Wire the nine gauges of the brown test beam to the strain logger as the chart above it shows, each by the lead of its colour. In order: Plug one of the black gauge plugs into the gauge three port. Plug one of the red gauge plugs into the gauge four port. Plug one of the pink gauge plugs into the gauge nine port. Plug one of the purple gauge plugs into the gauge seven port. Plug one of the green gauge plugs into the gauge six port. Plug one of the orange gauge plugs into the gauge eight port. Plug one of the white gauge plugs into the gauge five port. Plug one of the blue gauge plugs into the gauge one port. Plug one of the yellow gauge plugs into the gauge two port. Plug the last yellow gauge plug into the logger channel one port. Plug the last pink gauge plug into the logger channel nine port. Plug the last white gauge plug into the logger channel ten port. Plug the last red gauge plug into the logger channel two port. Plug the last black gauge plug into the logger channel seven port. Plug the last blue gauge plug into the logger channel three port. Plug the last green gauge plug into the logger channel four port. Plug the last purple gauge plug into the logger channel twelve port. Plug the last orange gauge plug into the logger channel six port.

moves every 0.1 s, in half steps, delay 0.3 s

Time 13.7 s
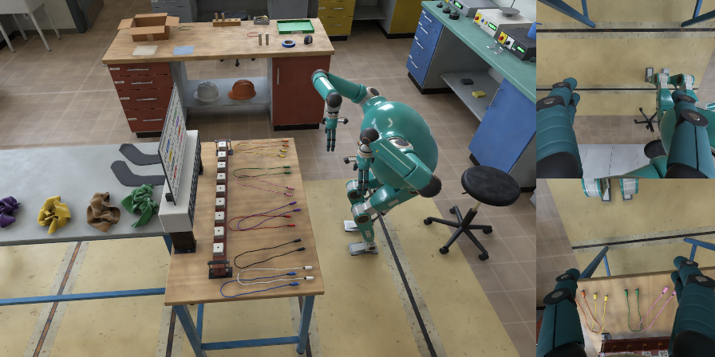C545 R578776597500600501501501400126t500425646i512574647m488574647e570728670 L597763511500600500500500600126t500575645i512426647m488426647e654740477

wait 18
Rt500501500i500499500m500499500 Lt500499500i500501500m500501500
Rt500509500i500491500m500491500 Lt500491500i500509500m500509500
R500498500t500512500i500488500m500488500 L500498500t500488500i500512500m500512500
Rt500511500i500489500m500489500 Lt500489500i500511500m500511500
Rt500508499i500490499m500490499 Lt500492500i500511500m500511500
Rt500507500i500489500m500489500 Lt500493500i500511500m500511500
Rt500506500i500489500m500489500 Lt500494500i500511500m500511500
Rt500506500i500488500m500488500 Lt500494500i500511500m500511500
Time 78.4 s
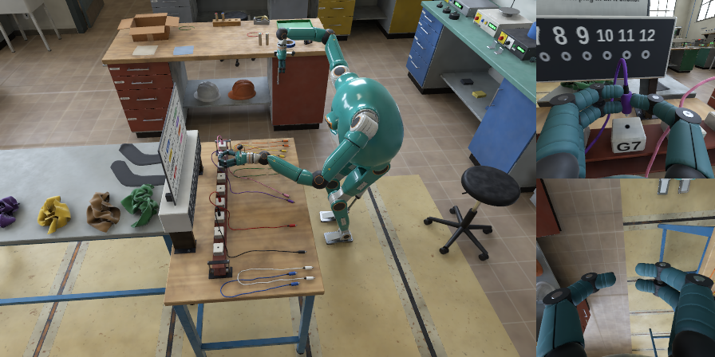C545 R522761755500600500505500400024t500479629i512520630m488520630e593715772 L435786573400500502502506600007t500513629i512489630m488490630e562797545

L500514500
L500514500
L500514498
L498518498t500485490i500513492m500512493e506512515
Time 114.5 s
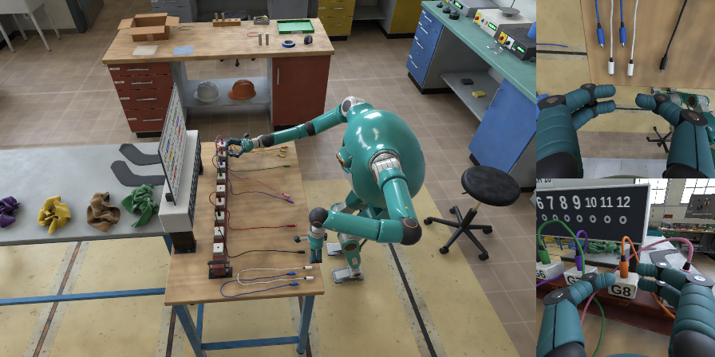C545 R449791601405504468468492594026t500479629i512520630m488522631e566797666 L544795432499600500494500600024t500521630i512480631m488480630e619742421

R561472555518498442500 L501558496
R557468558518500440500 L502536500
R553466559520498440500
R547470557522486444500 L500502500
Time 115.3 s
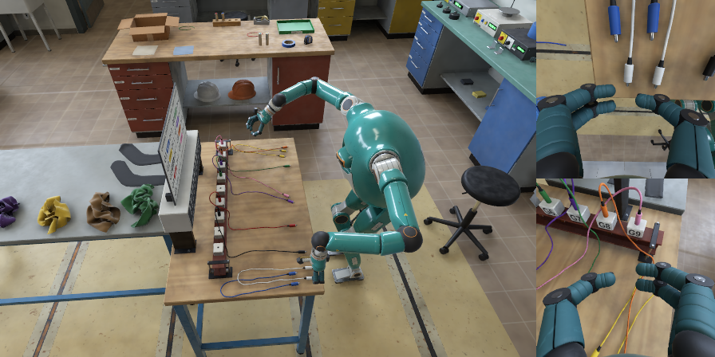C545 R478781626440577476457495590024t500479629i512520630m488520631e567745691 L546814426500600500495500600024t500521630i512480631m488480630e620747421

R535478541525452467500
R533480541526450473500e476478483
R533482541527450479500
R535482541526448483500
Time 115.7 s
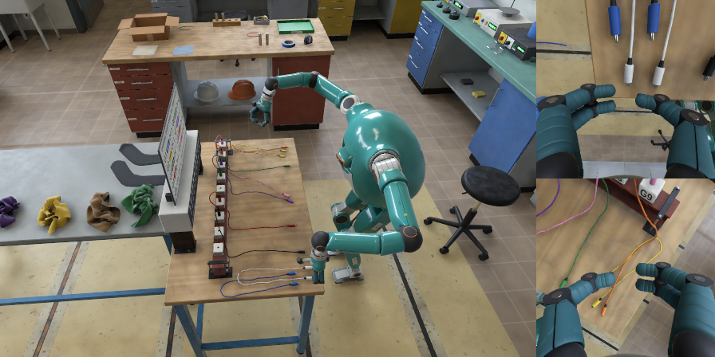C545 R487777636474594477430498571024t500479629i512520630m488520631e563740688 L546814426500600500495500600024t500521630i512480631m488480630e620747421

R535484539524446485500
R535484541521444491500
R535486541519442496500
R537486541510442499500
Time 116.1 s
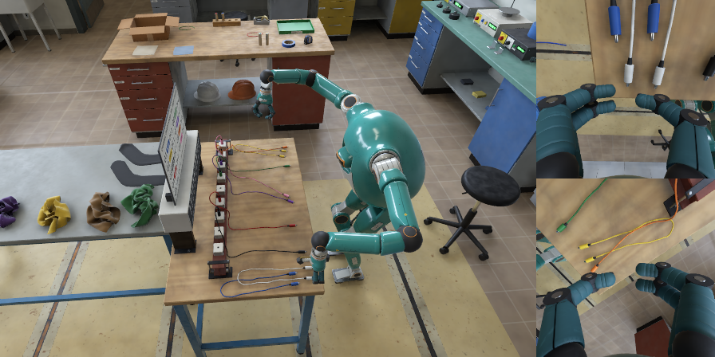C545 R495773646495599490407499538024t500479629i512520630m488520631e561736686 L546814426500600500495500600024t500521630i512480631m488480630e620747421

R537484543504440499500
R537486543502440500500
R537488541500440500500
R535486539500440500500
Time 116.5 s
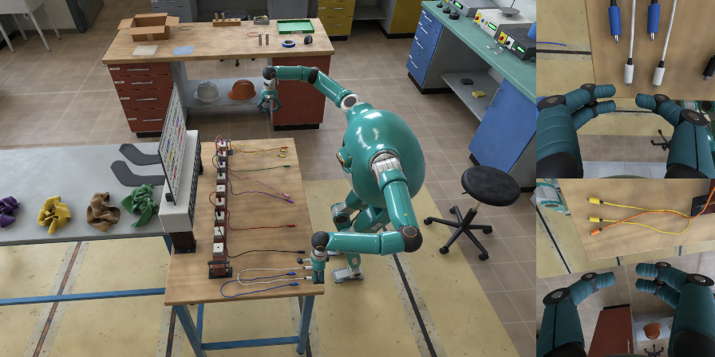C545 R504769655500600500400500494024t500479629i512520630m488520631e568732690 L546814426500600500495500600024t500521630i512480631m488480630e620747421

R531486536500440500500
R531488536502440500500
R530490534502438500500
R528490532500438498500
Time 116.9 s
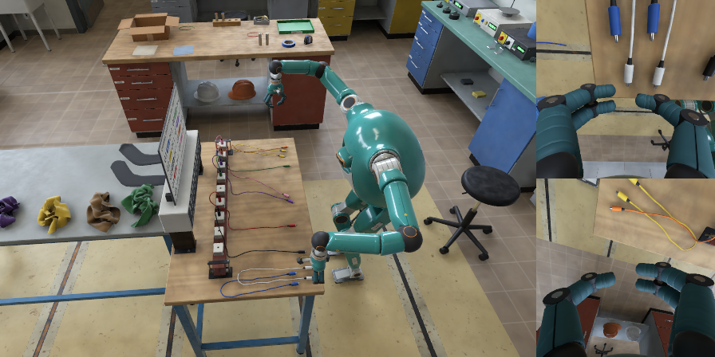C545 R512766664499600500414499450024t500479629i512520630m488520631e579726695 L546814426500600500495500600024t500521630i512480631m488480630e620747421

R524490529500440498500
R523492527502440500500
R523492525502440500500
R519492521500444500500
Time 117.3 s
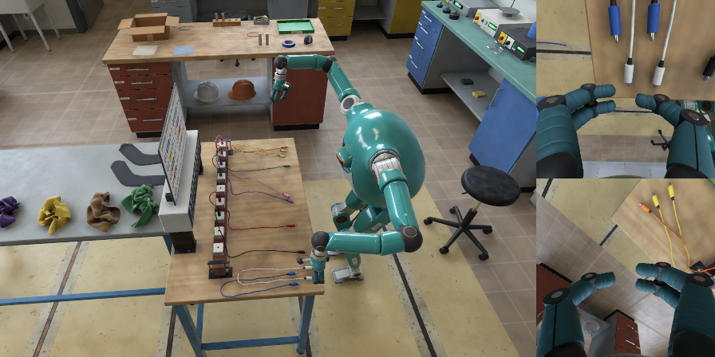C545 R518764672500600500446500416024t500479629i512520630m488520631e588719696 L546814426500600500495500600024t500521630i512480631m488480630e620747421

R516494518500448500500
R510496513500458500500
R507498509500468500500
R503498504500482500500
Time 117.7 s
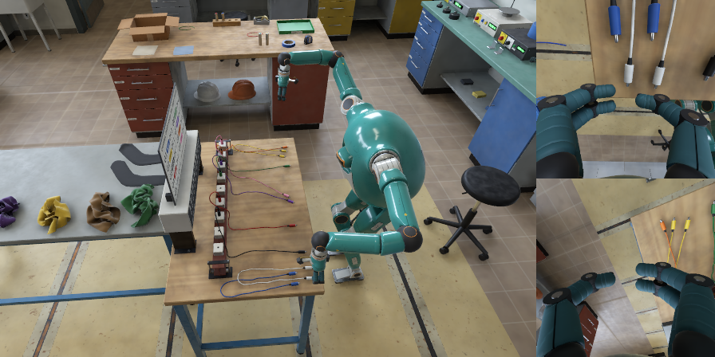C545 R523762677500600500487500401024t500479629i512520630m488520631e595712695 L546814426500600500495500600024t500521630i512480631m488480630e620747421

hold
hold
hold
hold
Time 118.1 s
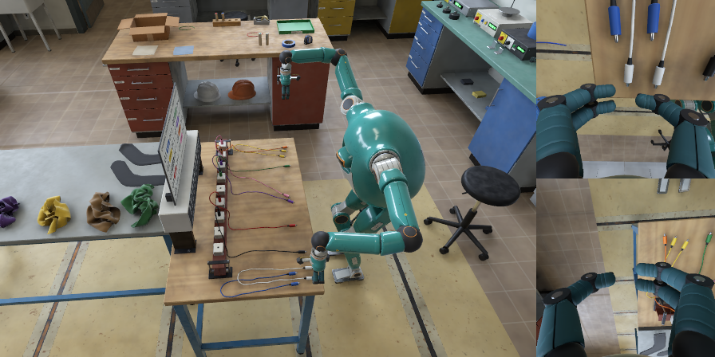C545 R524762679500600500507500400024t500479629i512520630m488520631e597711695 L546814426500600500495500600024t500521630i512480631m488480630e620747421

L486512498
L472528498500502500500
L470546500500504500500
L478556499500506500500
L490540499
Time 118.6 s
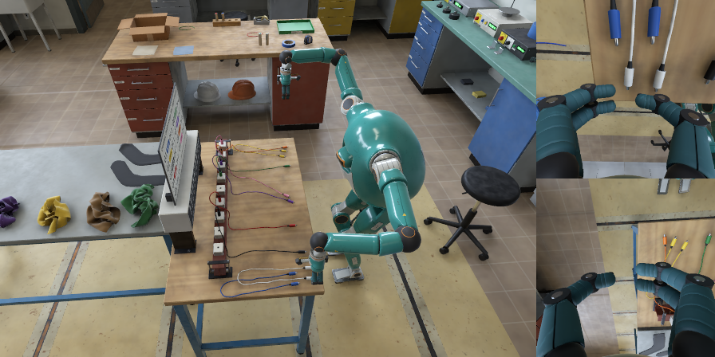C545 R524762679500600500507500400024t500479629i512520630m488520631e597711695 L543817426500600500495500600024t500521630i512480631m488480630e617749421

L498514500
L500504500
L500506500
hold
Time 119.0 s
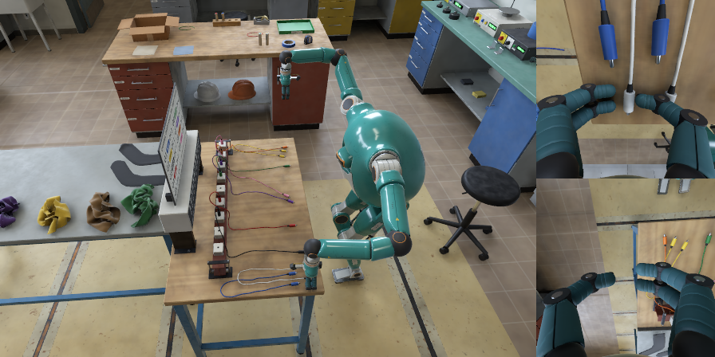C545 R524762678500600500507500400024t500479629i512520630m488520631e597711694 L540825425500600500498500600024t500521630i512480631m488480630e613755422

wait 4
L502504500i500500501
Lt500497500i500504500m500504500
Lt500496500m500505500
Lt500496500i500505500
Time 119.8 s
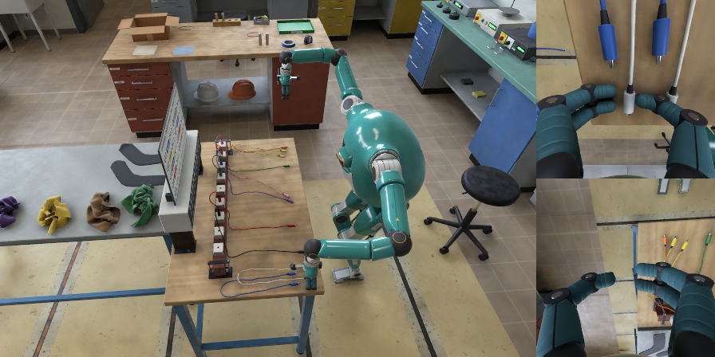C545 R524762679500600500507500400024t500479629i512520630m488520631e597711695 L540825425500600500498500600023t500521629i512480630m488480630e614755422

Lt500497500i500504500m500505500
Lt500497500i500504500m500504500
Li500504500m500504500
Lt500497501i500504501m500504501
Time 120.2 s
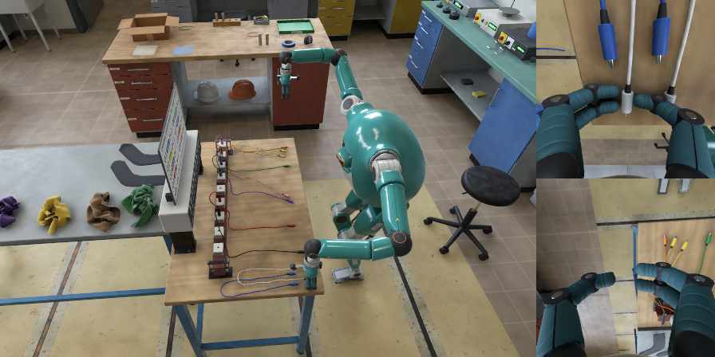C545 R524762679500600500507500400024t500479629i512520630m488520631e597711695 L540825425500600500498500600015t500517629i512485630m488485630e614755422

Lt500501500i500499500m500500501
Lt500494496i500505497m500505497
Lt500487491i500510493m500511493
Lt500481487i500515491m500515491
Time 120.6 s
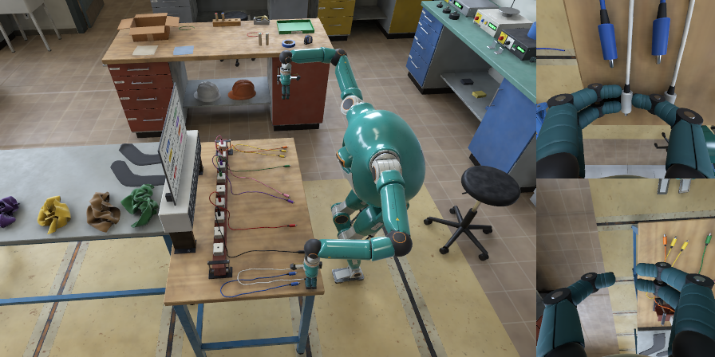C545 R524762679500600500507500400024t500479629i512520630m488520631e597711695 L540825425500600500498500600011t500516630i512487631m488488631e614755422

Lt500483489m500514492
Lt500483489i500515492m500515492
Lt500484490i500514493m500514493
Lt500488493i500511495m500511495
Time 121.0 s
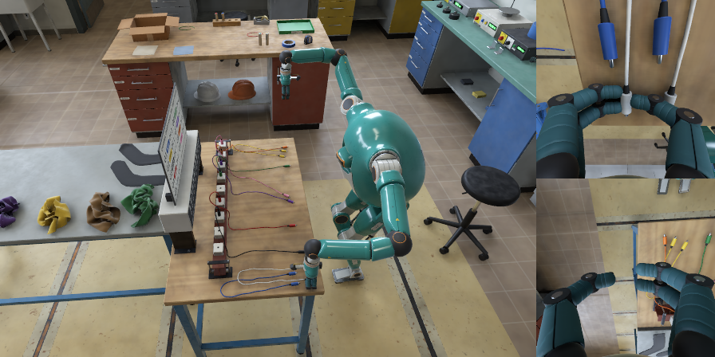C545 R524762678500600500507500400024t500479629i512520630m488520631e597711695 L540825425500600500498500600007t500513627i512488629m488489629e614755422

L500498500t500486492i500512494m500512494
L497480504t500485490i500514493m500513493
L492454511
L477430533501502506500t500488493i500511495m500510495
L462418557500504514500
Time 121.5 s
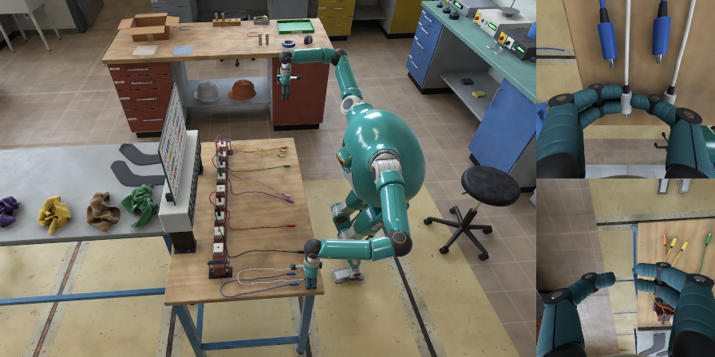C545 R524762678500600500507500400024t500479629i512520630m488520631e597711695 L540825425500600500498500600007t500513628i512488629m488489630e614755422

L452422574499504524500
L446434584500504530500
L444444589501506534500t500486491i500512493m500512493
L441452593501508534500t500487492m500511494
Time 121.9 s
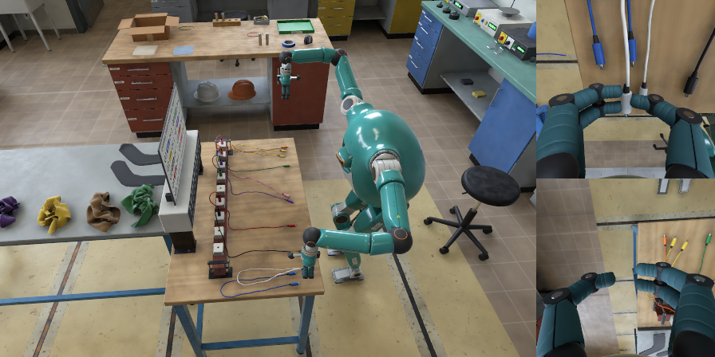C545 R524762678500600500507500400024t500479629i512520630m488520631e597711695 L534809435493600500500500600007t500513628i512489630m488489630e612749421

L439458597501506534500i500511494
L439464595502506533500t500488493
L439466597504506533500
L438468599504506533500
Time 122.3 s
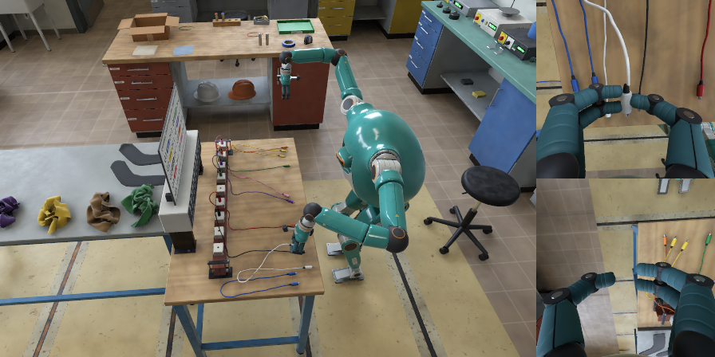C545 R524762678500600500507500400024t500479629i512520630m488520631e597711695 L521797455467595501504501600007t500513628i512489630m488489630e605751422

L438470599502506533500
L436470598502506533500
L437472596503506535500
L435474596503508537500t500486491i500512493m500512493
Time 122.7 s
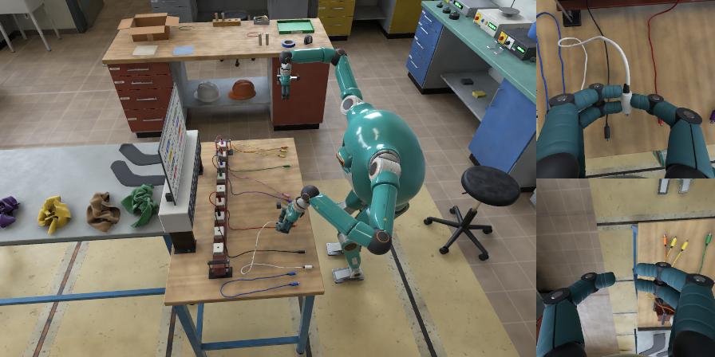C545 R524762678500600500507500400024t500479629i512520630m488520631e597711695 L507790476445584504508501600007t500514628i512489630m488489630e591761428

L433476594503508539500t500484490i500514492m500513492
L429478591505506541500t500483488i500515491m500515491e448550558
L428480589506506545500e458552561
L424482589506508549500t500482488i500517490m500516491e465558566
